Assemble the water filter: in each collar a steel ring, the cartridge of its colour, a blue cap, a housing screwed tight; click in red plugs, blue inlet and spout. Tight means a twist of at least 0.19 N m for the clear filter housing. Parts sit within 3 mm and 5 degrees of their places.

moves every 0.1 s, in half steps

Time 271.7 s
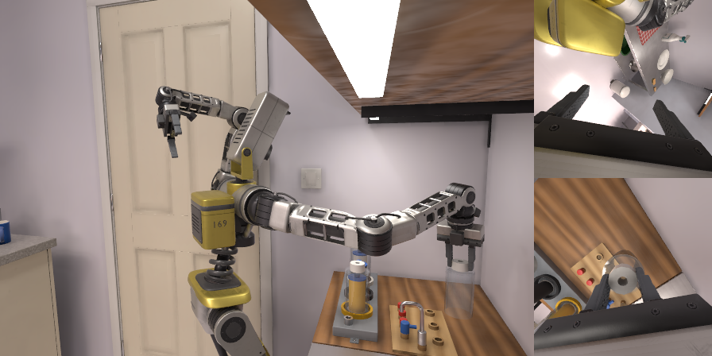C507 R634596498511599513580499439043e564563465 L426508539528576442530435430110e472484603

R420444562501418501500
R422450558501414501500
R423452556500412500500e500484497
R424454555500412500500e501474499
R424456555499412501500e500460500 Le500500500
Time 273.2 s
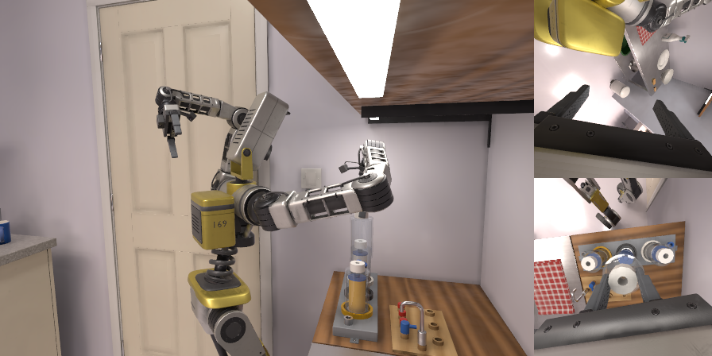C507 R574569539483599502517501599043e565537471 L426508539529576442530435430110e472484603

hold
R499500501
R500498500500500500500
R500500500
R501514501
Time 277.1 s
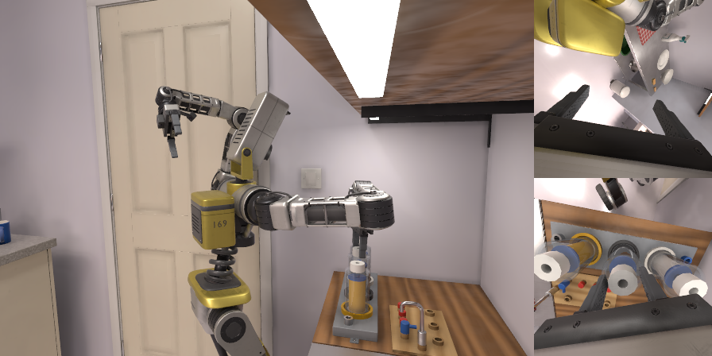C507 R574602539497600499487500599054e565548468 L426508539529576442530435430110e472484603

R500500500501478493500
R501500501500486497481
R500500500500506500500
R500500500500532500500
R500500500500570500500
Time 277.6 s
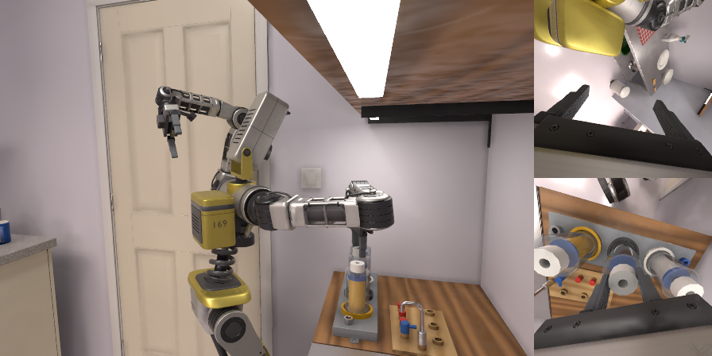C507 R574602539500600500487500599044e565548468 L426508539529576442530435430110e472484603

R500500500500602500500e500492503
R500500500500616500500
R500500500501618499500
R500500500501618499500
R500500500501618499500e497492494
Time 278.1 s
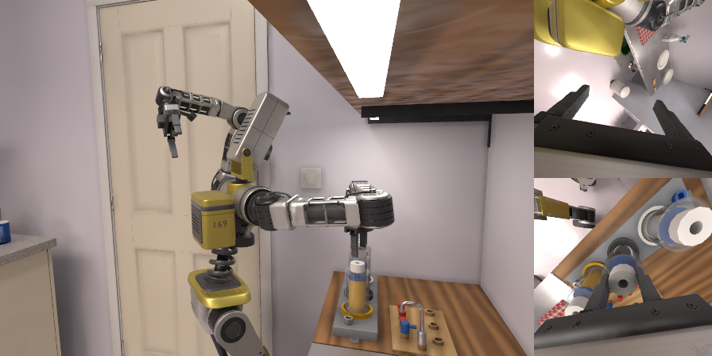C507 R574602539500600499577501564044e565548468 L426508539529576442530435430110e472484603

R500500500501618499500
R499500499501618499500
R499500499501616499500
R499500499501616499500e497496497
R499500499500618497500
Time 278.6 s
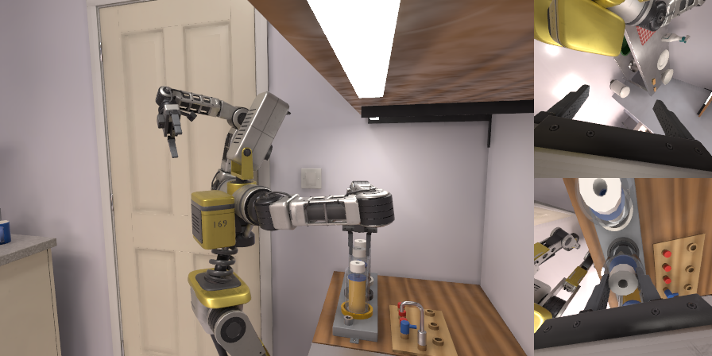C507 R575602539499600500593501462044e565546468 L426508539529576442531435430110e472484603

R499500499500618497500
R499500499500618497500e497492497
R499500499500618497500
R497500500500618497500
R497500500499618499500
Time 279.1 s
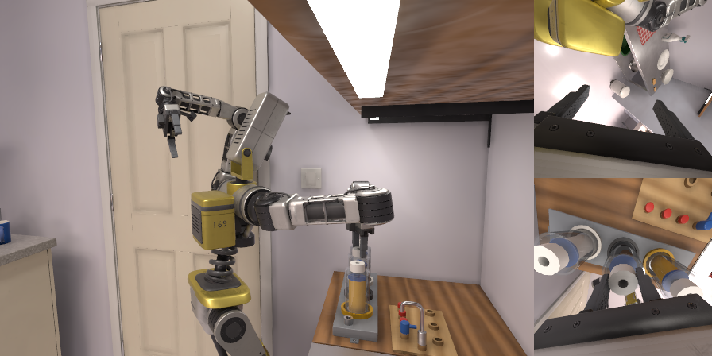C507 R575602539499600500510500400044e565545468 L426508539528576442531435430110e472484603

R497500500499618499500e500490503
R497500500499618499500
R497500500499618499500
R497500500499612499500
R497500500499594499500e500492503
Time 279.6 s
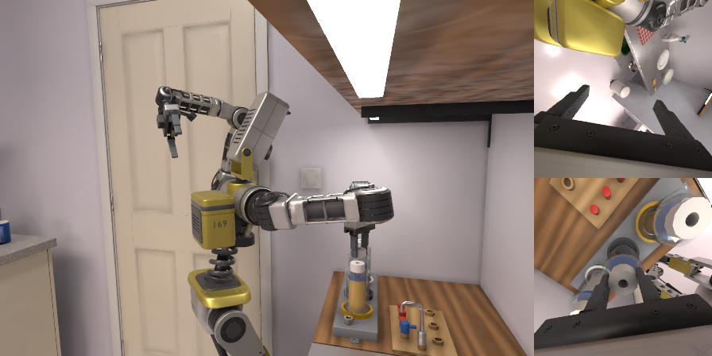C507 R575602539500600500417500444044e564544467 L426508539529576442531435430110e472484603

R499500501499572499500
R499500501500540500500
hold
hold
R499500501500500500511
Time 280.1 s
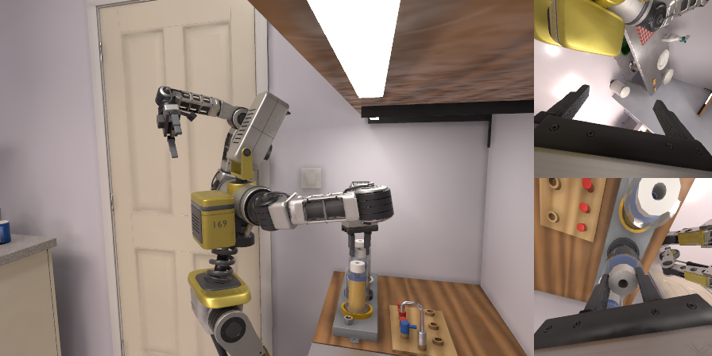C507 R575602539500600500403500474044e564543467 L426508539529576442530435430110e472484603

hold
hold
hold
R500500500499488499500
R500500500499444499500
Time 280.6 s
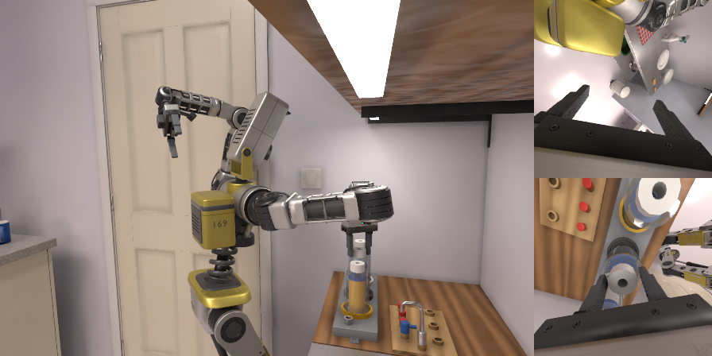C507 R574602539500600500404500472055e564543468 L426508539529576442530435430110e472484603

R500500500500402500500
R500500500499382501500e501504501
R500500500499380501500
R500500500500378500500
R500500500500378500500e500502500
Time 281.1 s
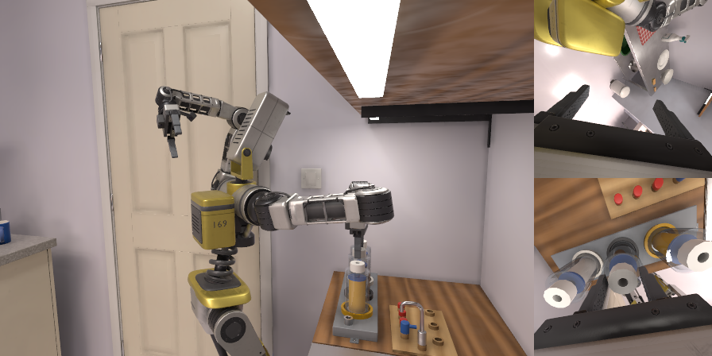C507 R574602539500600500463499407055e565545468 L426508539529576442530435430110e472484603

R500500500500380500500
R500500500500380500500
R500500500500378500500e500502500
R500500500500378500500
R500500500500380500500
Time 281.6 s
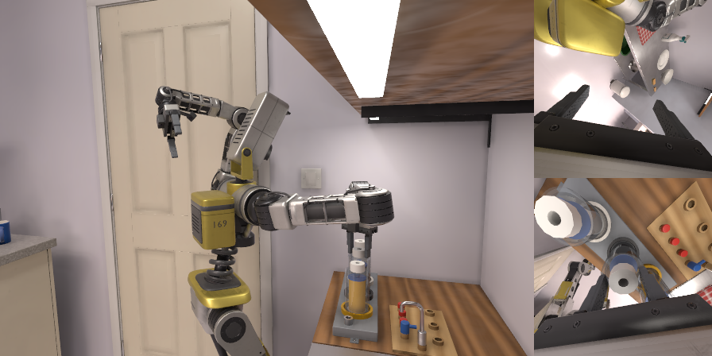C507 R574602539500600500575500434055e565546468 L426508539529576442530435430110e472484603

R501500499500380500500
R500500500500378500500e500500500
R500500500500378500500
R500500500500380500500
R500500500500380500500
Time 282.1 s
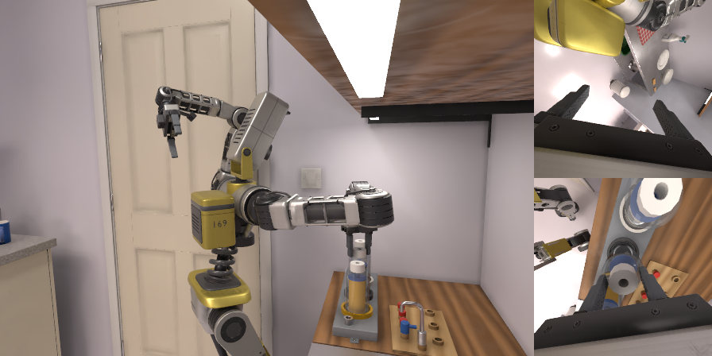C507 R574602539500600500593500537055e565547467 L426508539529576442530435430110e472483603

R500500500499378499500e500498500
R500500500499378499500
R500500500499380501500
R500500500499384501500
R500500500500402500500
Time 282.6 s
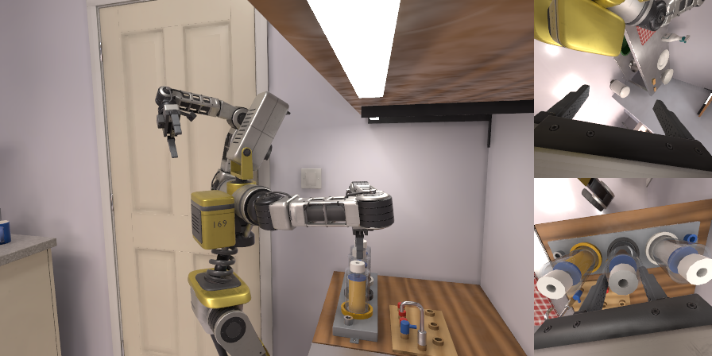C507 R574602539500600500509500600055e565548468 L426508539529576442530435430110e472484603

R500500500500430500481
R500500500500476500500
R500500500500522500500
R500500500500568500500e499490499
R500500500500602500500
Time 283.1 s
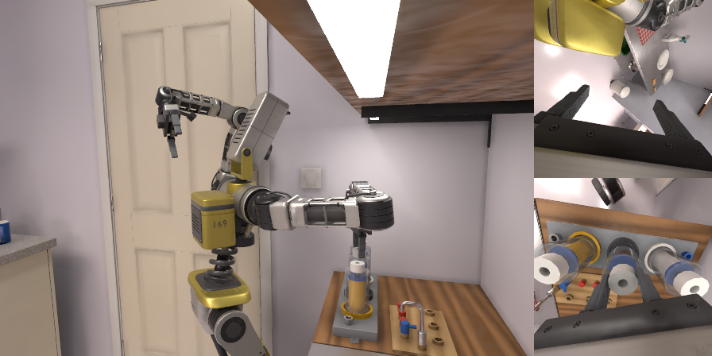C507 R574602539500600500502500600043e565548468 L426508539529576442530435430110e472484603

R500500500500616500500
R500500500500618500500
R500500500500618500500e499492499
R500500500501618499500
R499500499501618499500
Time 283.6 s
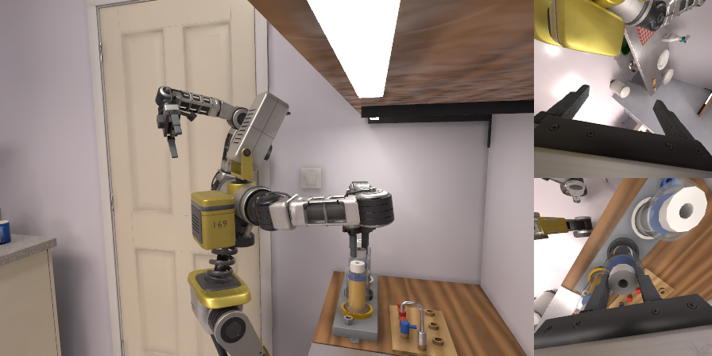C507 R574603539500600500589500546043e565547468 L426508539529576442530435430110e472484603

R499500499501618499500
R499500499501618499500
R499500499501618499500e497494497
R499500499501618499500
R499500499501618499500
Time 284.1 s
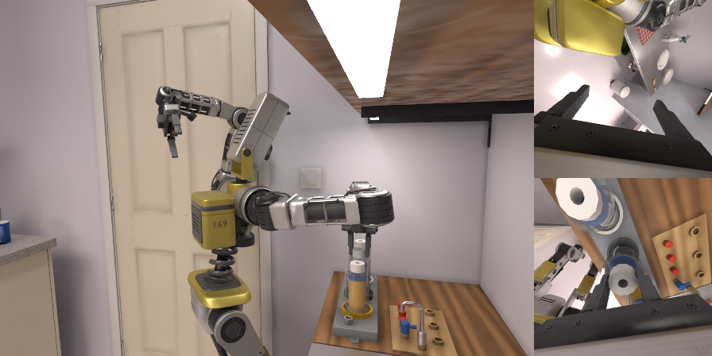C507 R575603539500600500582500443043e565546468 L426508540529576442531435430110e472484603

R499500499500618497500e499494499
R499500499500618497500
R497500500500618497500
R497500500500618497500e499494499
R497500500499616499500
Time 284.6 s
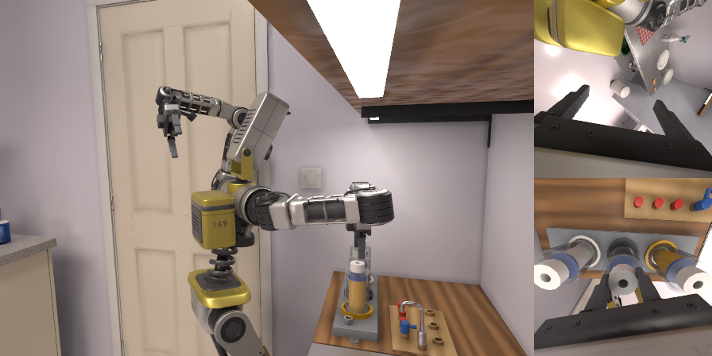C507 R575603539500600500487500401043e565545468 L426508539529576442531435430110e472484603

R497500500500616500500
R497500500500618500500e499492501
R497500500500614500500
R497500500500596500500
R499500501500570500500
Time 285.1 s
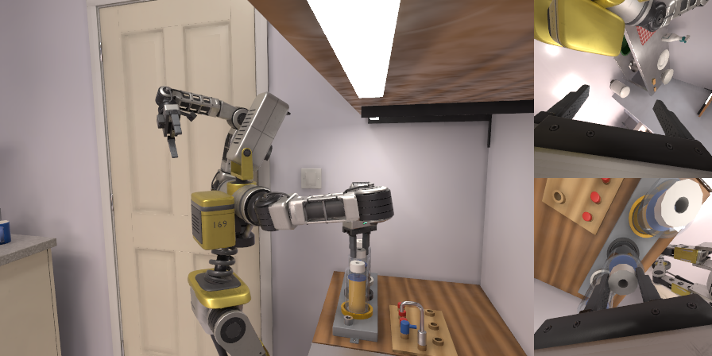C507 R575603539500600500409500458043e564544468 L426508539529576442530435430110e472484603

R499500501500538500500
hold
hold
R499500501500500500511
hold
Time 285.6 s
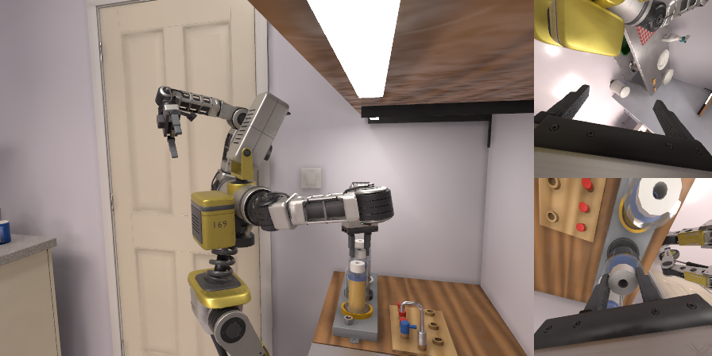C507 R574603539500600500403500474052e564544468 L426508539529576442530435430110e472484603

hold
R500500500499468499500
R500500500499420499500
R500500500500390500500e500500500
R500500500500380500500
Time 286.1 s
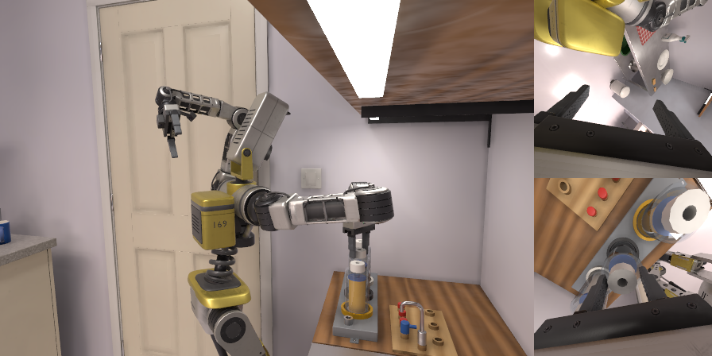C507 R574603539500600500426500432054e565544468 L426508539529576442530435430110e472484603

R500500500500378500500
R500500500500378500500
R501500499500380500500e500502503
R501500499500380500500
R500500500500380500500
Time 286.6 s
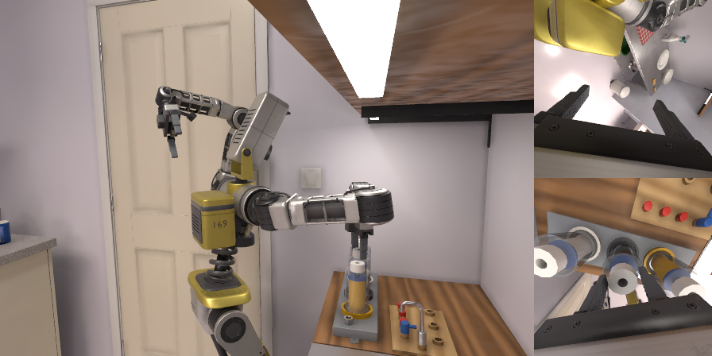C507 R574603539500600500528500404054e565545468 L426508539529576442530435430110e472484603

R500500500499378499500
R500500500499378499500e501500504
R500500500499380501500
R500500500499380501500
R500500500500378500500
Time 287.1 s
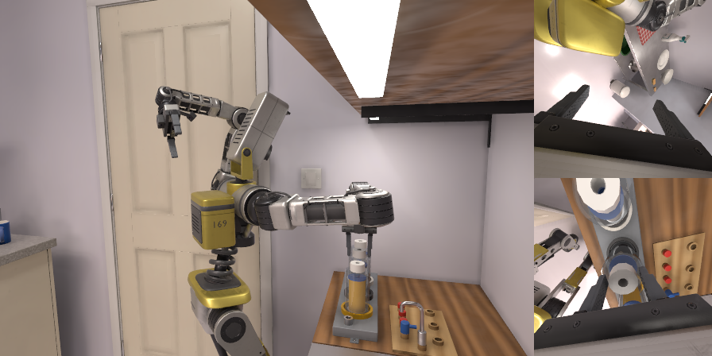C507 R574603539500600499596500471054e565547468 L426508539529576442530435430110e472484603

R500500500500378500500e499500496
R500500500500380500500
R499500501499380501500
R500500500499378501500
R500500500500378500500e500502500
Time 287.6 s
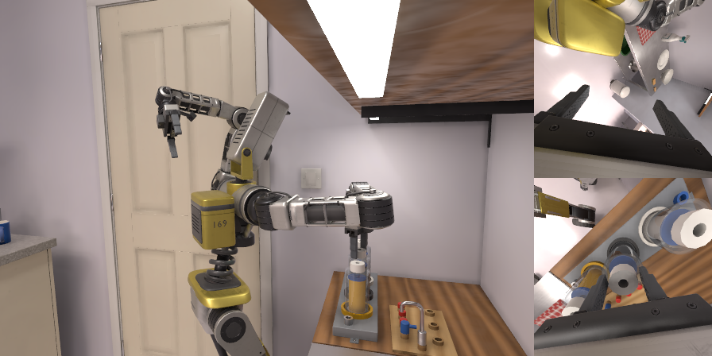C507 R574603539500600500568500573054e565548468 L426508539529576442530435430110e472484603

R500500500500380500500
R500500500500392500500
R500500500500414500481
R501500499500454500500
R500500500500498500500
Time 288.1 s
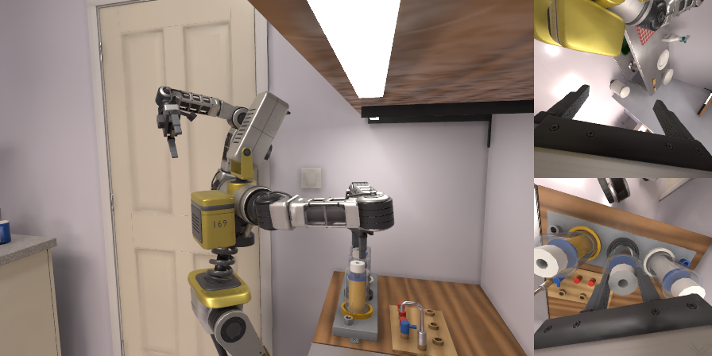C507 R574603539500600500482500598043e565549467 L426508539529576442531435430110e472483603

R500500500500546500500e499492499
R500500500500588500500
R500500500500610500500
R500500500500616500500
R500500500500618500500e500492503
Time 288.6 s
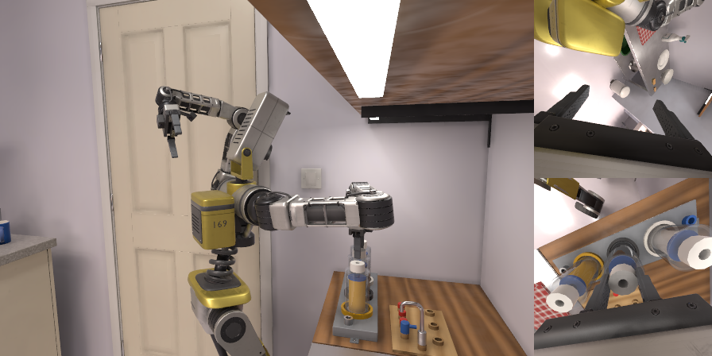C507 R574603539500600500553500585043e565548468 L426508539529576442530435430110e472484603

R500500500500618500500
R500500500500618500500
R499500499501618499500
R499500499501618499500e497494497
R499500499501618499500
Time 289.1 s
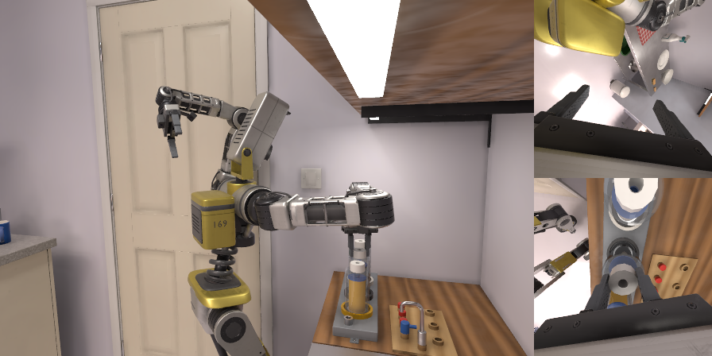C507 R574603539500600500600500504043e565547468 L426508539529576442531435430110e472484603

R499500499501618499500
R499500499501618499500
R499500499501618499500e497494497
R499500499501618499500
R497500500500618500500
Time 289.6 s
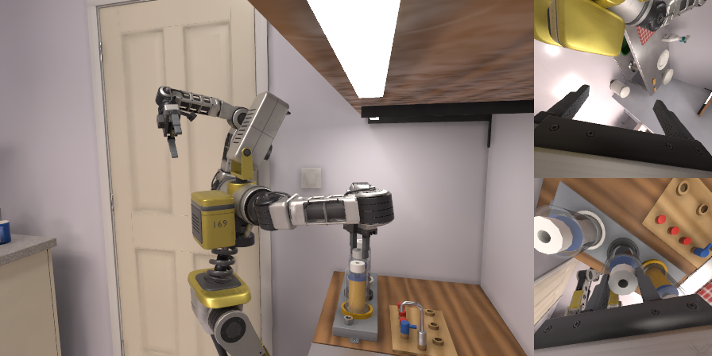C507 R575603539500600500541500409043e565546468 L426508539529576442531435430110e472484603

R497500500500616500500e499492499
R497500500500616500500
R497500500500618500500
R497500500500618500500
R497500500500618500500e499490501
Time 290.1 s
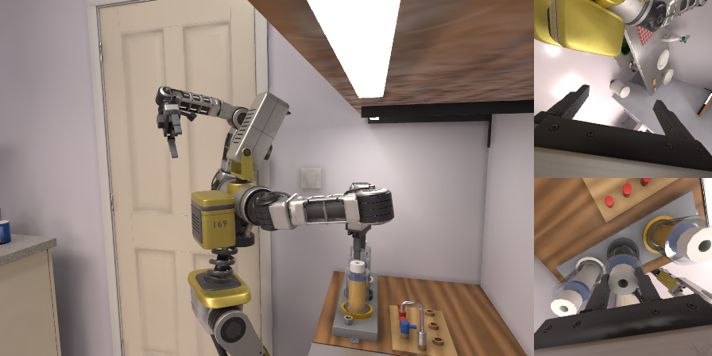C507 R575603539500600500439500421043e565545468 L426508539529576442531435430110e472484603

R497500500500606500500
R499500501500584500500
R499500501500554500500
R499500501500524500500
hold
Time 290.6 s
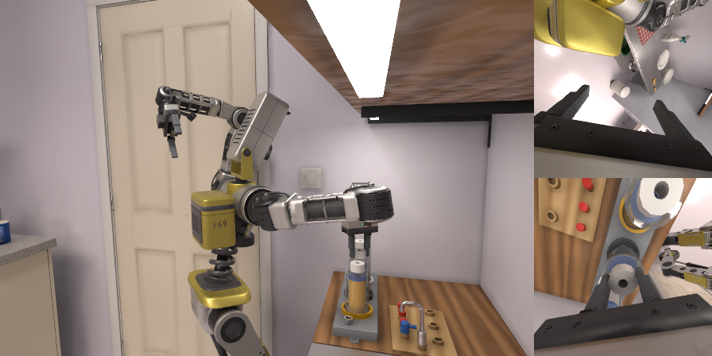C507 R575603539500600500403500474043e564544468 L426508539529576442530435430110e472484603

hold
R499500501500500500511
hold
hold
hold
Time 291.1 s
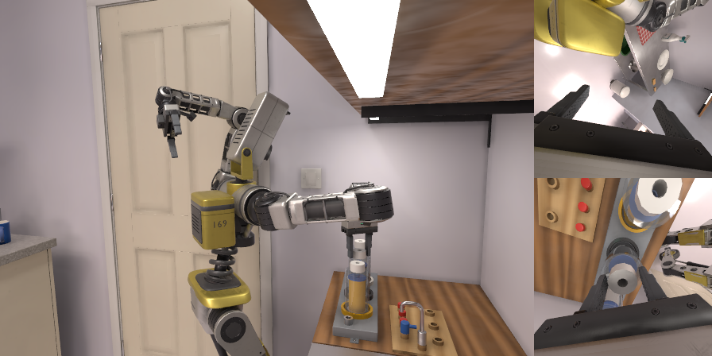C507 R574603539500600500403500475054e564544468 L426508539529576442530435430110e472484603

R500500500500488500500
R500500500500444500500
R500500500500402500500
R500500500500386500500
R500500500500384500500e500500500
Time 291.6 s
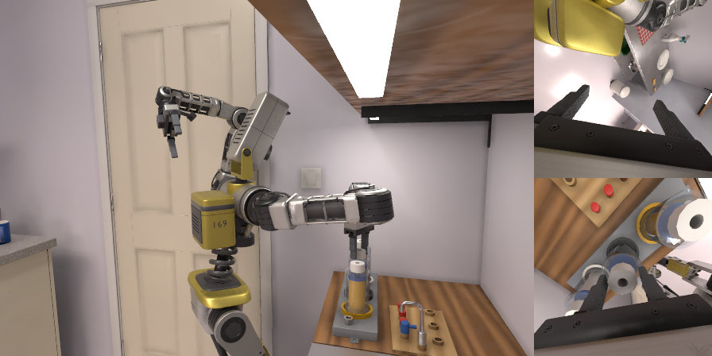C507 R574603539500600500434500425054e565545468 L426508539529576442530435430110e472484603

R500500500500384500500
R500500500500386500500
R500502500500386500500
R500500500500384500500e500502500
R500500500500384500500
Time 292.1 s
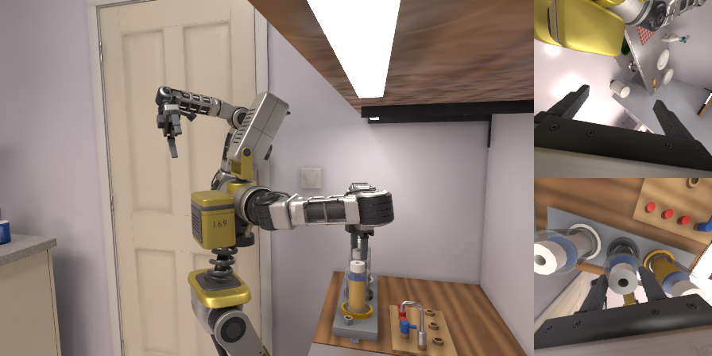C507 R574604539500600500533500406054e565546468 L426508539529576442531435430110e472484603

R500500500500386500500
R501500499500386500500e499498499
R500500500500384500500
R500498500500384500500
R500500500500386500500
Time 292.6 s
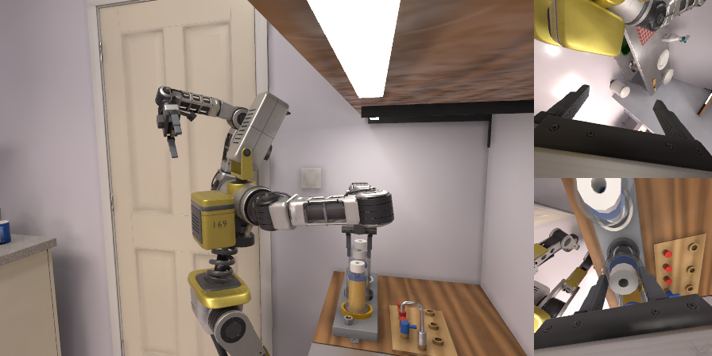C507 R574603539500600500598500482054e565547468 L426508539529576442530435430110e472484603

R500500500500386500500
R500500500500384500500e500500500
R500500500500384500500
R500500500500386500500
R500500500500386500500
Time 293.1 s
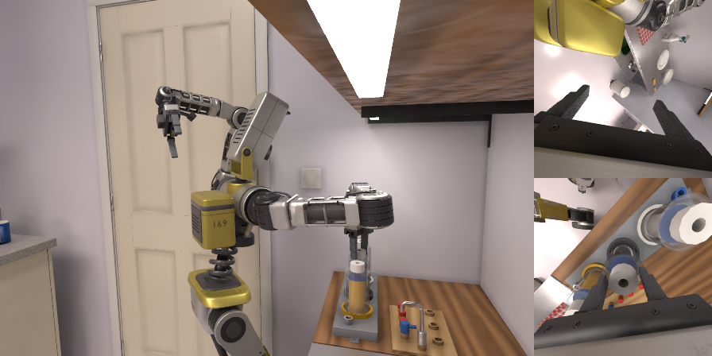C507 R574603539500600500564500577054e565548467 L426508539529576442530435430110e472484603

R500500500499384499500e500498500
R500500500499384499500
R500500500499386501500
R500500500499386501500
R500500500500388500500
